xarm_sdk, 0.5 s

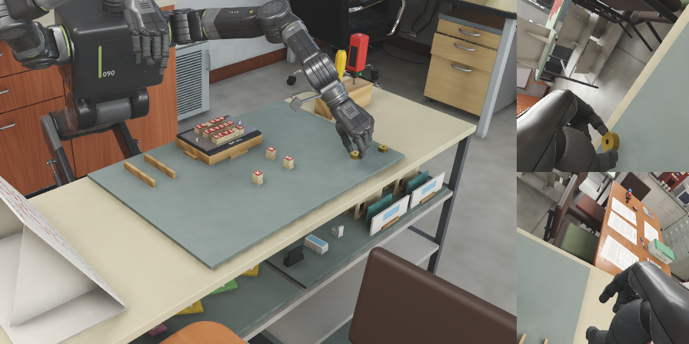R 608 -102 323, 0 0 -100, 100 1 0, 21, tips 15 22 124, 15 72 126, 6 43 74, -10 40 66, -22 39 60. L 764 359 63, -2 34 -94, -100 -5 0, 10, tips 15 -28 124, 15 -63 125, 6 -44 68, -10 -40 60, -21 -40 54. Base. Camera 1717 -582 793, -71 48 -52, 54 84 4
right.set_servo_cartesian([608.2, -101.7, 323.3, -179.8, 0.1, 90.3])
right.set_gripper_position(187)
right.move_thumb(15.0, 21.5, 124.1)
right.move_index(15.0, 71.9, 125.7)
right.move_middle(6.1, 43.4, 74.3)
right.move_ring(-9.5, 40.3, 66.1)
right.move_little(-21.6, 38.9, 59.7)
left.set_servo_cartesian([763.5, 359.4, 63.4, -180.0, 19.7, -87.1])
left.set_gripper_position(89)
left.move_thumb(15.5, -28.5, 123.9)
left.move_index(15.4, -63.5, 125.0)
left.move_middle(6.4, -43.6, 67.5)
left.move_ring(-9.8, -40.2, 60.3)
left.move_little(-21.0, -39.9, 54.4)
base.move(0.0, 0.0, 0.0)

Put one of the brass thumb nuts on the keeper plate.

right.set_servo_cartesian([608.4, -102.1, 323.0, -179.8, 0.1, 90.3])
right.set_gripper_position(192)
right.move_thumb(15.1, 21.2, 124.1)
right.move_index(14.8, 72.0, 125.7)
right.move_middle(5.7, 43.8, 73.6)
right.move_little(-21.4, 38.9, 59.8)
left.set_servo_cartesian([681.8, 261.9, 71.3, -180.3, 20.1, -65.9])
left.set_gripper_position(0)
left.move_thumb(16.3, -42.6, 120.0)
left.move_index(17.5, -49.2, 120.2)
left.move_middle(6.5, -44.6, 63.1)
left.move_ring(-9.8, -41.1, 56.9)
left.move_little(-21.1, -41.0, 51.7)
base.move(0.2, 0.1, 0.0)
